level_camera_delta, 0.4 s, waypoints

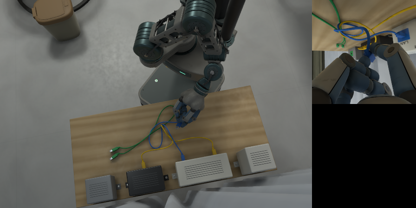R 40 1096 288, -53 60 -60, 16 -62 -77, 0, tips 0 22 127, 27 0 164, 0 -18 95, 3 0 148. Base. Camera 1211, -5 95 32, 100 5 0

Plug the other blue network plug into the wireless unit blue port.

R610500500517477522501t500506494i492500498m500495502r508500495 B500500500
